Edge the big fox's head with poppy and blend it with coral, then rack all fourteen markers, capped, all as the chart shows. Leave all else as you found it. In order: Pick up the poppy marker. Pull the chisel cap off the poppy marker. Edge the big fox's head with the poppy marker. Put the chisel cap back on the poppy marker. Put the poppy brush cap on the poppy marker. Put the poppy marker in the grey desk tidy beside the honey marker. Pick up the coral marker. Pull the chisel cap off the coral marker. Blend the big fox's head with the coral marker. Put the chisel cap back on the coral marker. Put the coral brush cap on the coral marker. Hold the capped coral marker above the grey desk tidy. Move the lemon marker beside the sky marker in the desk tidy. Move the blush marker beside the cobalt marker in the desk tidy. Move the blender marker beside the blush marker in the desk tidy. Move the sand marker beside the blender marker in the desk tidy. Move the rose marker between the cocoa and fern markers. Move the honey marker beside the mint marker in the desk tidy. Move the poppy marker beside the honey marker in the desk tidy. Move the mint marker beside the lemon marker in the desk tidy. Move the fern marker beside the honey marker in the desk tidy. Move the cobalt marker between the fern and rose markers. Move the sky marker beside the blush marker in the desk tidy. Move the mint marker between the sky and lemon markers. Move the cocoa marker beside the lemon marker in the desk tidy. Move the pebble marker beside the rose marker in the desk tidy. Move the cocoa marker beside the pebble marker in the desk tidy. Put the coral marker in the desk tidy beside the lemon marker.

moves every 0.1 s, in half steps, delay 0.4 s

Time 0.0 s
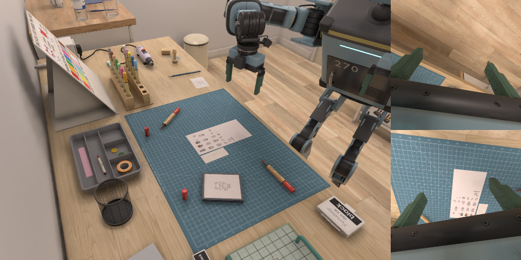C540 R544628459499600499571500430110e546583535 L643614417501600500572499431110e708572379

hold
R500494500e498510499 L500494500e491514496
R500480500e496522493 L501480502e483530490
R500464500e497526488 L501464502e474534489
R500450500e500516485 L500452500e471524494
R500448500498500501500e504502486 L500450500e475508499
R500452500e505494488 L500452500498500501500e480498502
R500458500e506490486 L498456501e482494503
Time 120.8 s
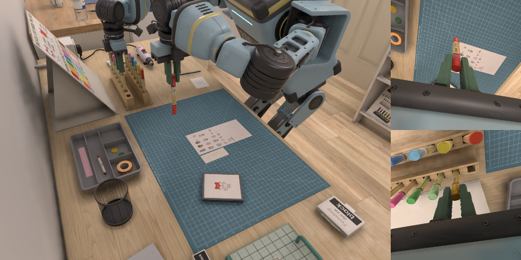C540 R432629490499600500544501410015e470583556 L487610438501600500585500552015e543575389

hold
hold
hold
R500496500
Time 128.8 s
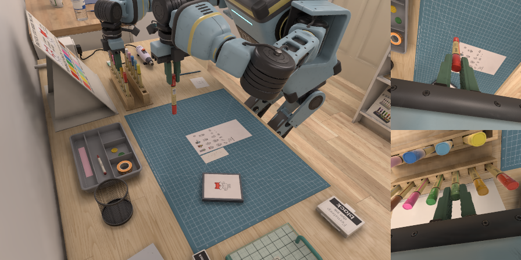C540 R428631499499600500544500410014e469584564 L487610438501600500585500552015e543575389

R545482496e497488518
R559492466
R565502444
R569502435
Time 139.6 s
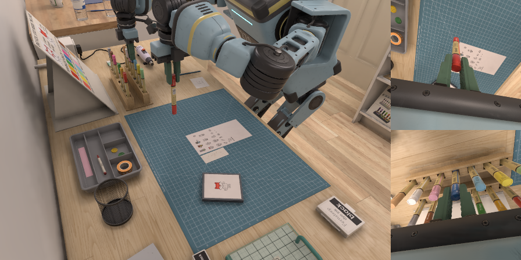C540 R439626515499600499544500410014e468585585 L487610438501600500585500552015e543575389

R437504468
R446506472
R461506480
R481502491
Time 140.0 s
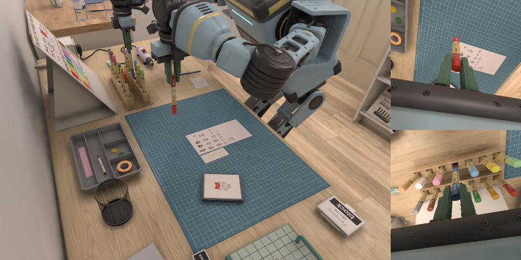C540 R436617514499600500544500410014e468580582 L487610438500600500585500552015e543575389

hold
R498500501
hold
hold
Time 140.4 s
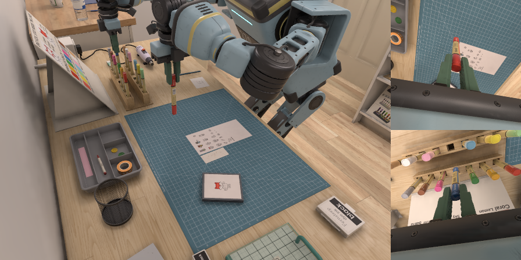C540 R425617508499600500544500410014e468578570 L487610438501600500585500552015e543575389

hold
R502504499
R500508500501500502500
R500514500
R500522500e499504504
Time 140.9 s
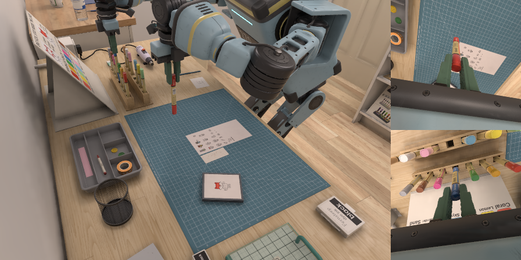C540 R424617508499600500544500410014e468578569 L487610438501600500585500552015e543575389

R500542500
R500556500
R500552500
R500536500
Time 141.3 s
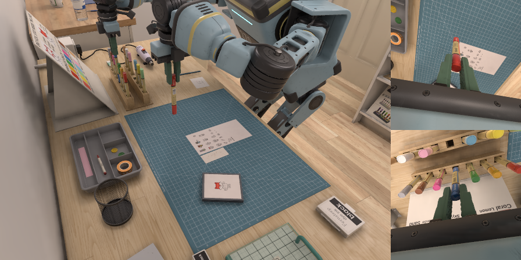C540 R424619508498600500544501410014e468579570 L487610438501600500585500552015e543575389

R500516500
hold
R500500500
hold
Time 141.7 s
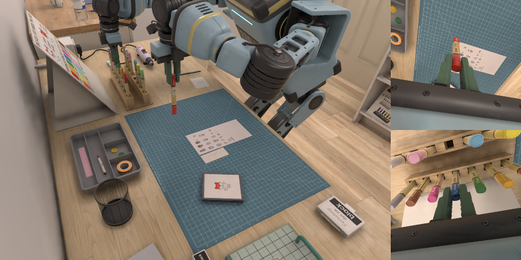C540 R424630508498600500544501410014e468584571 L487610438501600500585500552015e543575389

R500500500500500500514
hold
hold
hold
R500496500
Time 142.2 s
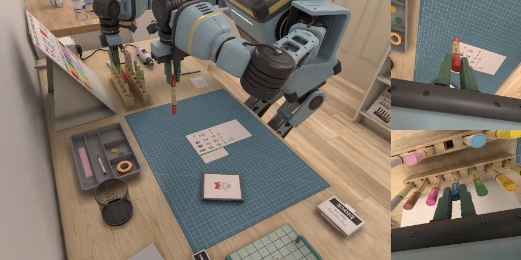C540 R424631508498600500544501410014e468585571 L487610438501600500585500552015e543575389

R500470500
R504446499
R516448498
R537468498
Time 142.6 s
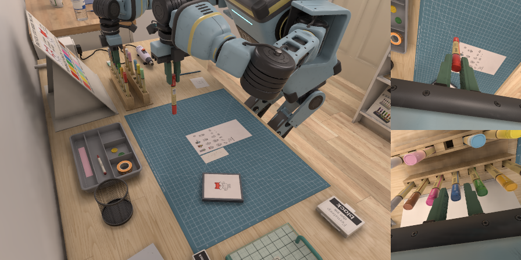C540 R424631508498600500544501410028e468585571 L487610438501600500585500552015e543575389

R563486496499500498500e498496528
R579498494e499502532
R571508494
R549520496501500498500
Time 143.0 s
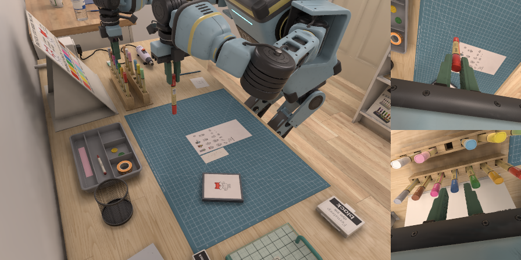C540 R426622508498600500544501410028e468581571 L487610438500600500585500552015e543575389

R526536497
R508546498
R500542500
R501528502
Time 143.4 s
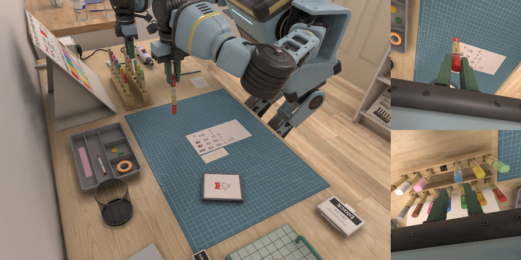C540 R441622506498600499544500410028e468582577 L487610438500600500585500552015e543575389

hold
R500502500
hold
R499500498
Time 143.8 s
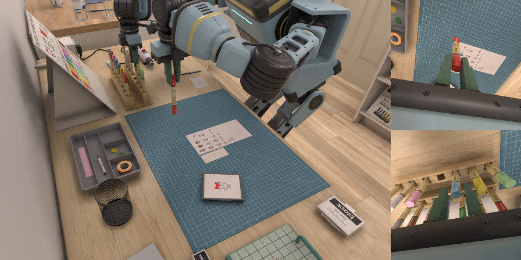C540 R443630506499600500544500410028e468586578 L487610438501600500585500552015e543575389

R499500498500500500471
R500500500
hold
hold
R500496500
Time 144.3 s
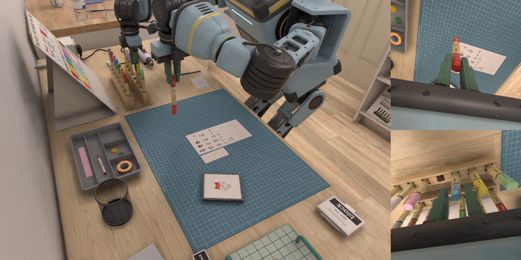C540 R443631506499600500544500410028e468587578 L487610438501600500585500552015e543575389

R500476500
R500454500
R500440500
R499438502
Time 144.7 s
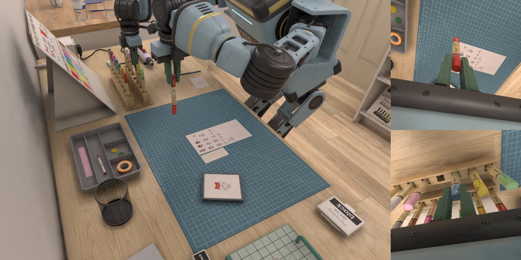C540 R443631506499600500544500410015e468587578 L487610438501600500585500552015e543575389

R490454517e499468511
R485478534e501486527
R481496543e502498535
R482502540
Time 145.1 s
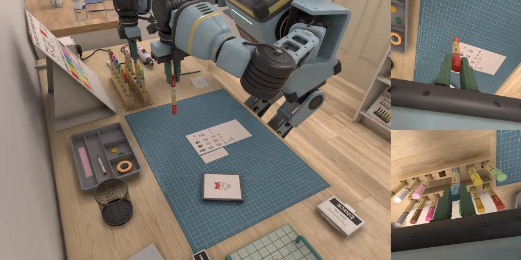C540 R443621506499600500544500410014e468584578 L487610438501600500585500552015e543575389

R491508526
hold
hold
hold
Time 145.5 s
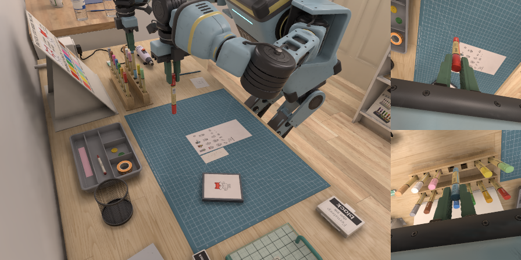C540 R440617513499600500544500410014e468579582 L487610438500600500585500552015e543575389

R498500501
hold
R499506498
R499512496
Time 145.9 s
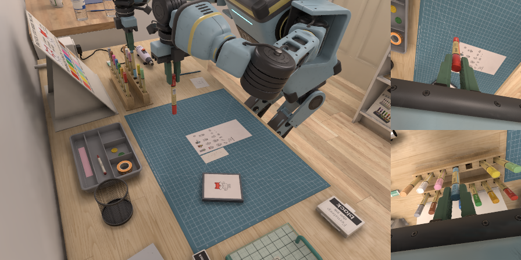C540 R439617515499600500544500410014e468580584 L487610438500600500585500552015e543575389

R498518499
R498524501
R500542500
R500556500
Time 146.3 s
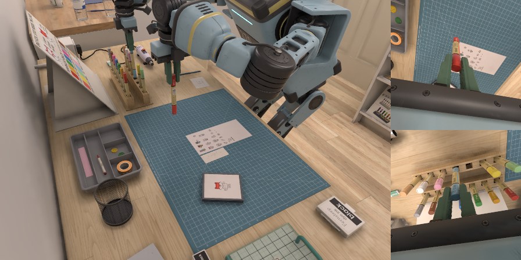C540 R439618515499600500544500410014e468580584 L487610438500600500585500552015e543575389

R500552500
R500536500
R500518500
hold
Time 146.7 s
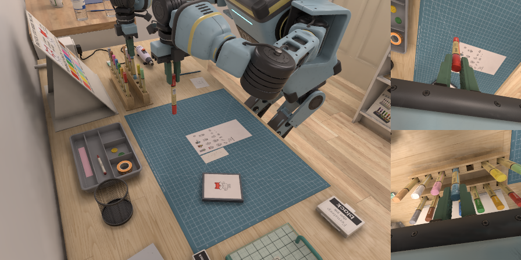C540 R439625515500600500544500410014e468583585 L487610438500600500585500552015e543575389

hold
hold
R500504500500500500514
hold
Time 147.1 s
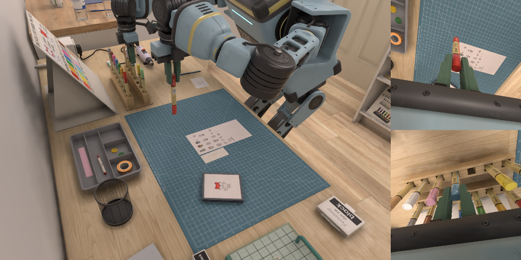C540 R439631515499600500544500410014e468588585 L487610438500600500585500552015e543575389

hold
hold
R500482500
R500454500
R504444493
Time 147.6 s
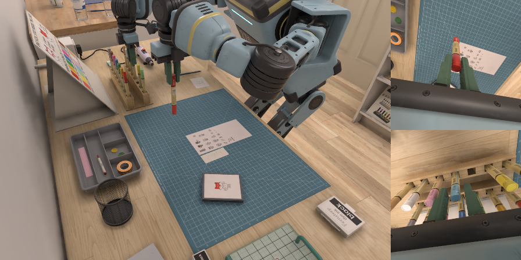C540 R439632515499600500544500410028e468588585 L487610438501600500585500552015e543575389

R511458480
R523476456e498482463
R536490429e498486442
R544498413e501490431
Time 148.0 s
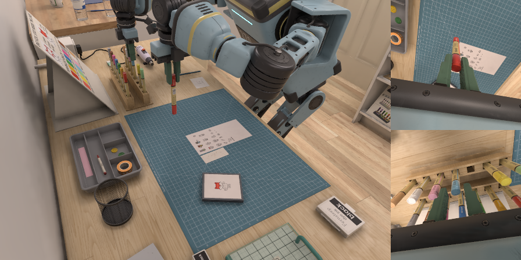C540 R439626515499600500544500410028e468586585 L487610438501600500585500552015e543575389

R546498408
R538500422
R528510446
R516526470
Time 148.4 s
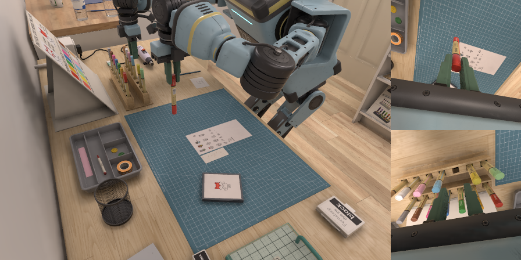C540 R445622503499600500544500410028e468582577 L487610438501600499585500552015e543575389

R507544488
R501546498
R498534501
R500520500
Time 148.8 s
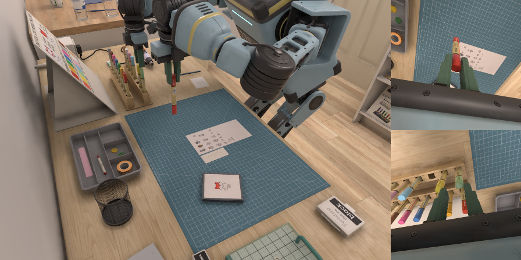C540 R452623489499600500544501410028e469582563 L487610438500600500585500552015e543575389

hold
hold
hold
R498500501500500500471
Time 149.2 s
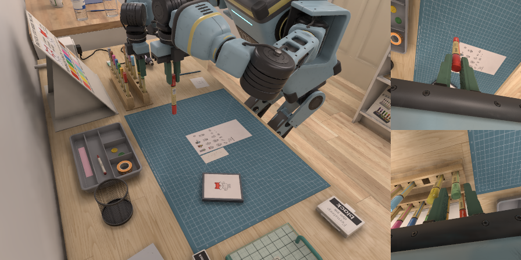C540 R452631488499600500544500410028e469586562 L487610438501600500585500552015e543576389

hold
R500500500
hold
R500488500
R500466500
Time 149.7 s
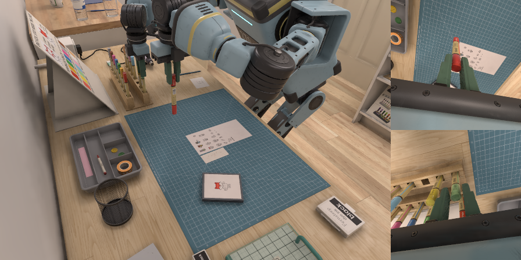C540 R452631488499600500544500410016e469587562 L487610438501600500585500552015e543576389

R500444500
R500432500
R491444498
R474462491e505470482
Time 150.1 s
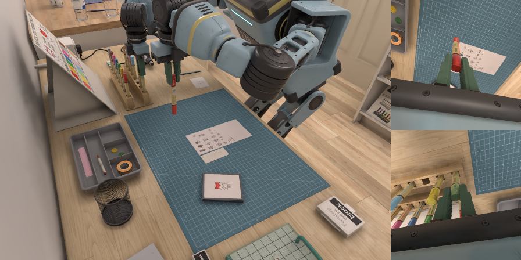C540 R452630488499600500544500410014e469587562 L487610438501600500585500552015e543576389

R455482504e502476493
R441494534
R445502564
R467504582
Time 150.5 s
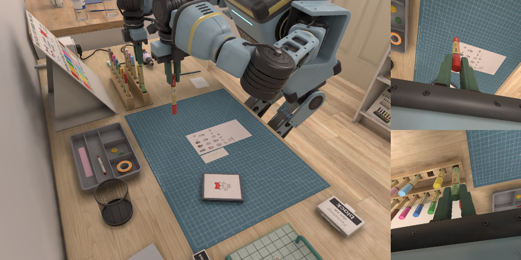C540 R451617488499600500544500410014e469580561 L487610438500600500585500552015e543576389

R495508576
R521506550
R526504526
hold
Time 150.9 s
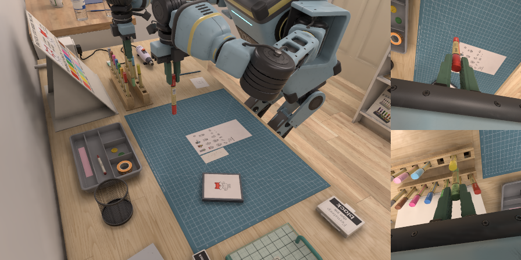C540 R440616496499600500544500410014e469578564 L487610438500600500585500552015e543576389

hold
R500500500
hold
R500502500
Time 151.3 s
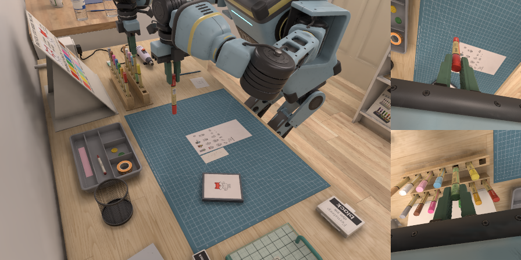C540 R443617506499600500544500410014e468580577 L487610438500600500585500552015e543576389

R500508500
R500514500
R500518500
R500532500
R500552500
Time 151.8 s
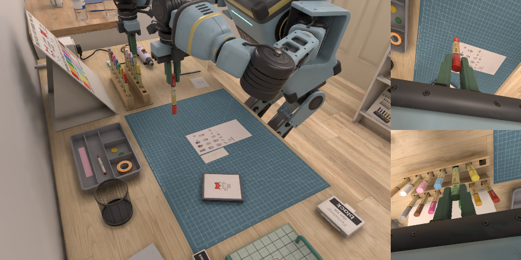C540 R443618506499600500544500410014e468580577 L487610438501600500585500552015e543576389

R500558500e502524508
R500546500
R500524500
R502512499
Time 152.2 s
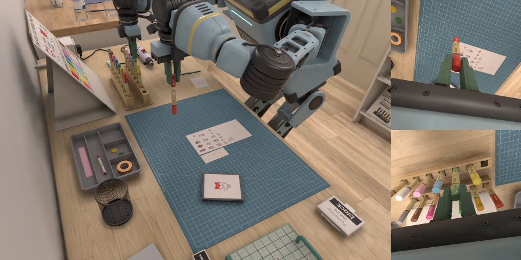C540 R443622506499600500544500410014e468583577 L487610438500600500585500552015e543576389

hold
hold
R500502500500500500514
hold
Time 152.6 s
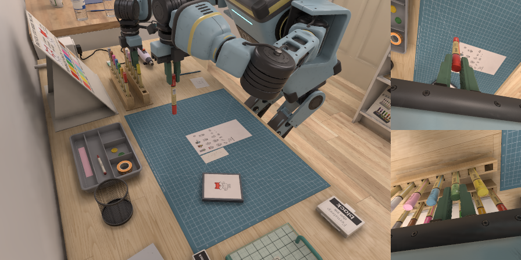C540 R443631506499600500544500410014e468587578 L487610438501600500585500552015e543575389

hold
hold
R500482500
R500454500
R491444505
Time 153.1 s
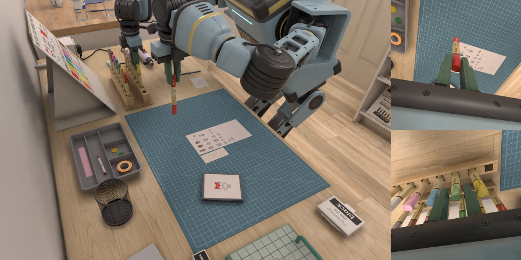C540 R443632506499600500544500410028e468587578 L487610438501600500585500552015e543575389

R477458515
R453478532
R428492552
R412498563
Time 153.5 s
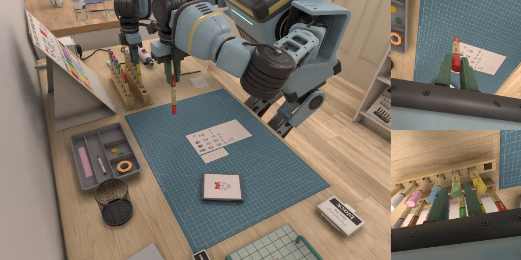C540 R443627506499600500544500410028e468585578 L487610438501600500585500552015e543575389

R405498567e502486514
R418504557e499484502
R441510540e502496501
R467526522
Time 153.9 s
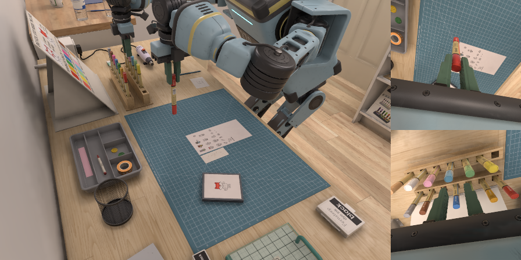C540 R434621513499600500544500410028e468582580 L487610438500600500585500552015e543575389

R486540508
R496548501
R499534498
R502520499
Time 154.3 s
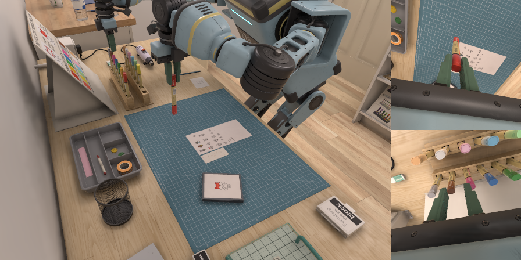C540 R417622525500600500544500410028e468580581 L487610438501600500585500552015e543575389

hold
hold
hold
R500498500500500500471
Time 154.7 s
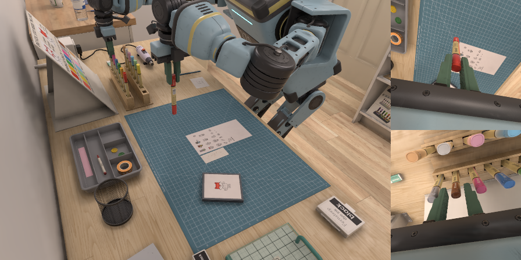C540 R415630526499600500544500410028e468584581 L487610438501600500585500552015e543575389

hold
R500500500
hold
hold
hold
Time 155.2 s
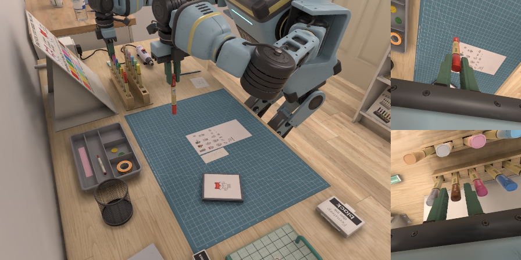C540 R415631526499600500544501410028e468585582 L487610438501600500585500552015e543575389

R500488500
R500466500
R499444498
R500434500
R507442502
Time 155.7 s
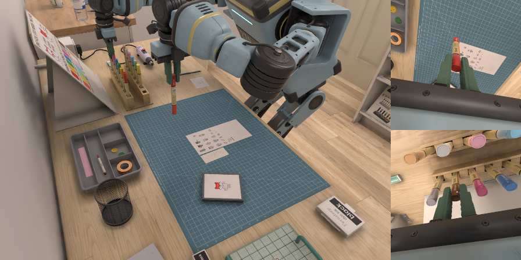C540 R415631526499600500544501410014e468585582 L487610438501600500585500552015e543575389

R521464508e502480522
R538482502
R553494483
R559498452
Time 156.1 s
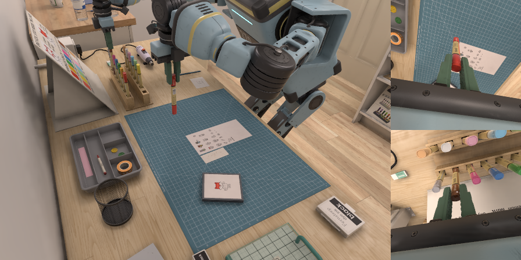C540 R415619526499600500544500410014e468580581 L487610438501600500585500552015e543575389

R555500424500500500500
R552502406
R550504400e500496429
R550502400e506496426
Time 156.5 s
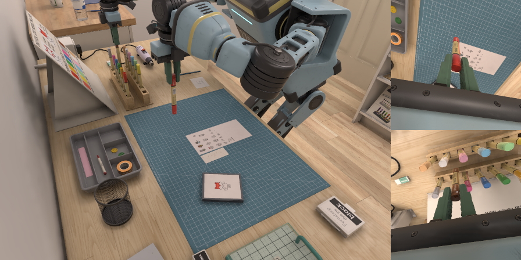C540 R424616524499600500544501410014e468578585 L487610438501600500585500552015e543575389

R551500402e508496421
R554502414e511498437
R560508439e507504459
R556504469e502506485
